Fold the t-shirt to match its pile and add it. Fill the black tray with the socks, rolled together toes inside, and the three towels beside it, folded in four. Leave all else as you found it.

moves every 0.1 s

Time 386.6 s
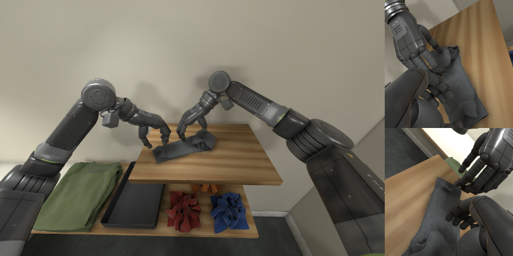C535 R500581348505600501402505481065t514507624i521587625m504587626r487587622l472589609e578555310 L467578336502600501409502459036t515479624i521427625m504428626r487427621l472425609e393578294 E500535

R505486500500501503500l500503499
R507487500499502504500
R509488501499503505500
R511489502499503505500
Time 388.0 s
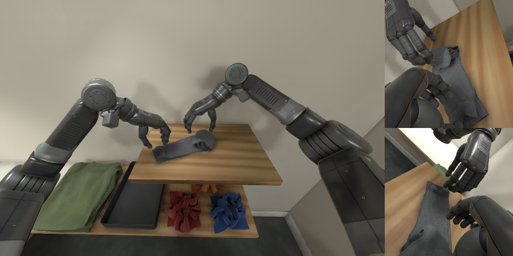C535 R507574351493600499401493487070t514504624i521589625m504589626r487589622l473589609e585555307 L467578336502600501409502459036t515479624i521427625m504428626r487427621l472425609e393578294 E500535

R509495499500503500500 L504495501500501501500t500509500i500491500m500491500r500491500l501494500
R516492498500504501500 L507493504500502502500l501494500
R523489498500506501500 L510491506500503503500l500495500
R527488498500507501500 L513490507499504503500
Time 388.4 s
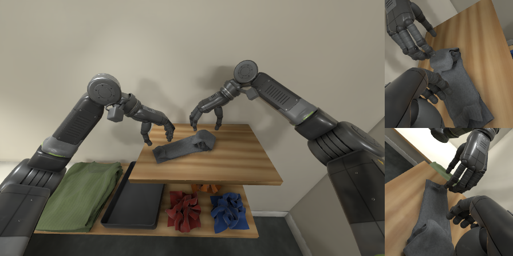C535 R514571350492600499401492494070t514504624i521589625m504589626r487589622l473589609e590554305 L470576338499600500408499462053t515487624i521419625m504419626r487419621l473417609e397576297 E500535

R528488497500507500500 L514489507499504503500
R527489497500507500500 L515490507499504503500
R527489497500507500500 L514491507499504503500
R526490497500507501500 L514492507499503503500
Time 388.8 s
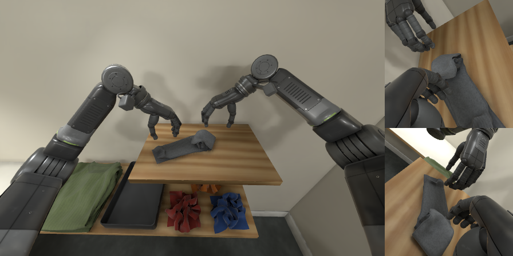C535 R524567350492600500400492503070t514504624i521589625m504589626r487589622l473589609e597554301 L475572341495600498406495467053t515487624i521419625m504419626r487419621l472416609e403572303 E500535

R526492496500507501500e520496487 L515493507499503503500
R526494496500506501500 L517494507499504505500
R527495496500506500500 L518495507499506508500
R527495495500506501500 L520496507499507510500
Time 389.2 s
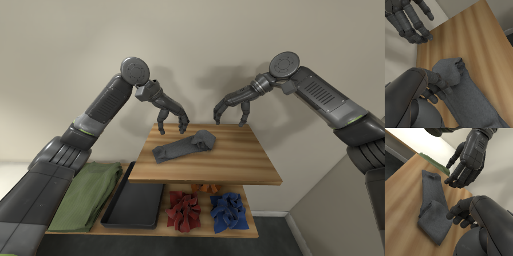C535 R535565349491600501401491512070t514504624i521589625m504589626r487589622l473589609e605553295 L481570344486599497405486474053t515487624i521419625m504419626r487419621l472416609e412567308 E500535

R528496495500506501500 L521496508499507512500e528472512
R528496494500505501500 L523496508499507513500e528466510
R528496493501505501500 L523496508499507512500e530464509
R528496492501505501500 L524497508498507512500e534468506
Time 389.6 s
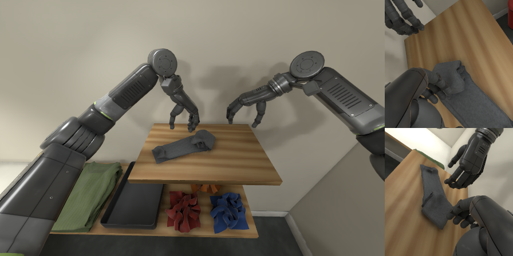C535 R546564347489599503403489520070t514504624i521589625m504589626r487589622l473589609e612554288 L490569348469595497406469484053t515487624i521419625m504419626r487419621l472416609e423554312 E500535

R528496492500505501500 L524497508498507512500e538468504
R526497492500505501500 L524498507499508512500e540469502
R524498493500506501500 L523498506499508512500e542472499
R520498493500506501500 L522498504499507512500e543474496
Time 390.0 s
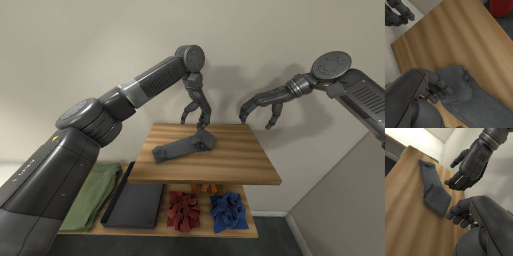C535 R556563344488599504405487527070t514504624i521589625m504589626r487589622l473589609e618555281 L499569351453588499412453494053t515487624i521419625m504419626r487419621l472416609e439542313 E500535

R517498493500505501500 L521499503499507512500e547477494
R514498493500505501500 L519502501499507510500e542483493
R511499493500504500500 L517507499499505507500e532490494
R508500494500504500500 L514514498500504503500e519495496
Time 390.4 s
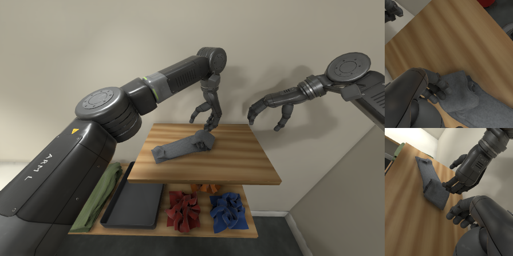C535 R562563342487599505407486533070t514504624i521589625m504589626r487589622l473589609e622555275 L506570352442581501419442502053t515487624i521419625m504419626r487419621l472416609e454535310 E500535

R505501496500503500500 L510523498501503501500e509501499
R503501497 L505525499e502506501
L501523498500501499500
R500500498 L499518499
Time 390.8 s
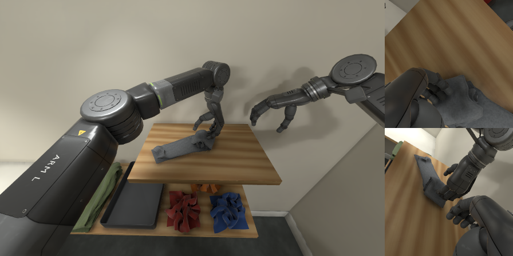C535 R564563341487599505407486535070t514504624i521589625m504589626r487589622l473589609e624555273 L509580352442581503419442504054t515487624i521419625m504419626r487419621l472416609e455536310 E500535

L498514499
R499500499 L498508498
hold
R499499499
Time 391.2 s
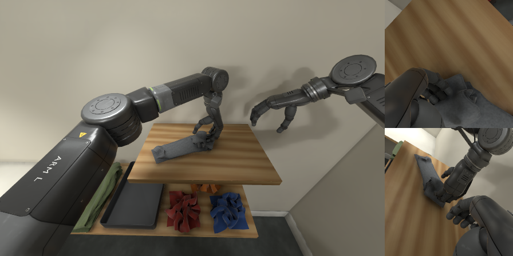C535 R564564341487599505407486535070t514504624i521589625m504589626r487589622l473589609e624556273 L509583352442581503419442504053t515487624i521419625m504419626r487419621l472416609e454539311 E500535

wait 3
L498499499
R497498499 L497501499
R496498499
L498501498
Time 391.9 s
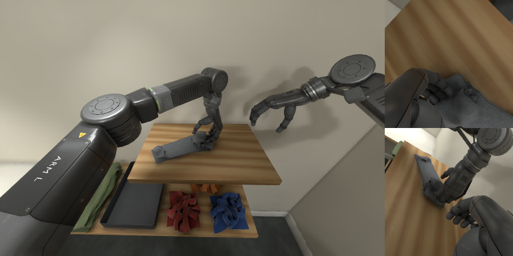C535 R563564341487599505407486535070t514504624i521589625m504589626r487589622l473589609e623556273 L508583352442582503419442504053t515487624i521419625m504419626r487419621l472416609e454539311 E500535

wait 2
R499499498
Lt500498500i500501500m500501499r500501500
L498499499t500493500i500506501m500506500r500506500l500506500
L497500499500500501500t500487500i500512500m500512500r500512500l500512500
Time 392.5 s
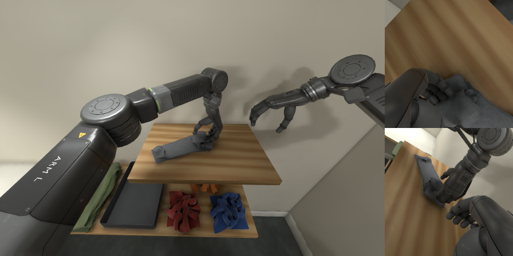C535 R563564341487599505407486535070t514504624i521589625m504589626r487589622l473589609e624556273 L508584352442581503419442504046t515484624i521422626m504422625r487422621l472419609e453539311 E500535

Lt500488500i500512500m500512500r500512500l500512500
L497501499t500489500i500513500m500512500r500512500l500512500
Lt500490500i500511500m500510500r500510500l500511500
L498501499t500497500i500505500m500505500r500505500l500505500
